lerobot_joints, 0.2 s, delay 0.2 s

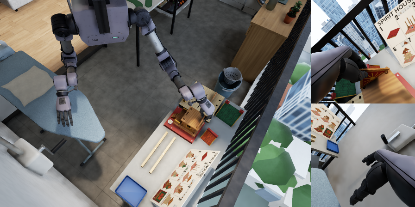R joints -20 8 135 0 -55 0, 418 -301 260, 39 -10 -91, 92 9 39, 96, tips 15 -12 123, 26 105 124, 5 106 125, -16 106 122, -40 102 103. L joints 23 25 81 2 -71 34, 583 520 230, 4 3 -100, -79 -61 -5, 0, tips 15 -41 124, 21 -56 125, 5 -55 125, -12 -43 56, -28 -40 51. Torso joints 619. Base. Camera 1077 -4 1381, -49 18 -85, 25 97 6
{"right_j1.pos": -20.1, "right_j2.pos": 8.0, "right_j3.pos": 135.0, "right_j4.pos": -0.2, "right_j5.pos": -54.9, "right_j6.pos": 0.5, "right_grip.pos": 100, "right_thumb_x.pos": 15.0, "right_thumb_y.pos": -12.1, "right_thumb_z.pos": 123.1, "right_index_x.pos": 25.9, "right_index_y.pos": 105.5, "right_index_z.pos": 124.4, "right_middle_x.pos": 5.0, "right_middle_y.pos": 106.4, "right_middle_z.pos": 125.3, "right_ring_x.pos": -16.1, "right_ring_y.pos": 106.2, "right_ring_z.pos": 121.7, "right_little_x.pos": -39.7, "right_little_y.pos": 102.1, "right_little_z.pos": 103.2, "left_j1.pos": 23.0, "left_j2.pos": 25.5, "left_j3.pos": 80.6, "left_j4.pos": 2.4, "left_j5.pos": -71.0, "left_j6.pos": 34.3, "left_grip.pos": 0, "left_thumb_x.pos": 14.6, "left_thumb_y.pos": -40.7, "left_thumb_z.pos": 124.2, "left_index_x.pos": 21.2, "left_index_y.pos": -55.8, "left_index_z.pos": 125.2, "left_middle_x.pos": 5.0, "left_middle_y.pos": -55.3, "left_middle_z.pos": 125.0, "left_ring_x.pos": -11.8, "left_ring_y.pos": -42.7, "left_ring_z.pos": 55.7, "left_little_x.pos": -27.8, "left_little_y.pos": -40.2, "left_little_z.pos": 50.8, "t1.pos": 618.9, "forward.pos": 0.0, "left.pos": 0.0, "turn_left.pos": 0.0}

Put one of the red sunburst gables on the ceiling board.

{"right_j1.pos": -20.1, "right_j2.pos": 8.1, "right_j3.pos": 135.0, "right_j4.pos": -0.2, "right_j5.pos": -54.9, "right_j6.pos": 0.5, "right_grip.pos": 100, "right_thumb_x.pos": 15.0, "right_thumb_y.pos": -12.0, "right_thumb_z.pos": 123.1, "right_index_x.pos": 25.9, "right_index_y.pos": 105.4, "right_index_z.pos": 124.4, "right_middle_x.pos": 5.0, "right_middle_y.pos": 106.3, "right_middle_z.pos": 125.3, "right_ring_x.pos": -16.1, "right_ring_y.pos": 106.2, "right_ring_z.pos": 121.8, "right_little_x.pos": -39.7, "right_little_y.pos": 102.0, "right_little_z.pos": 103.2, "left_j1.pos": 22.9, "left_j2.pos": 25.4, "left_j3.pos": 80.2, "left_j4.pos": 2.3, "left_j5.pos": -70.6, "left_j6.pos": 34.3, "left_grip.pos": 0, "left_thumb_x.pos": 14.7, "left_thumb_y.pos": -39.6, "left_thumb_z.pos": 124.2, "left_index_x.pos": 21.2, "left_index_y.pos": -56.8, "left_index_z.pos": 125.2, "left_middle_x.pos": 5.0, "left_middle_y.pos": -56.3, "left_middle_z.pos": 124.9, "left_ring_x.pos": -11.7, "left_ring_y.pos": -42.9, "left_ring_z.pos": 55.8, "left_little_x.pos": -27.6, "left_little_y.pos": -40.4, "left_little_z.pos": 50.9, "t1.pos": 618.8, "forward.pos": 0.1, "left.pos": 0.0, "turn_left.pos": 0.0}
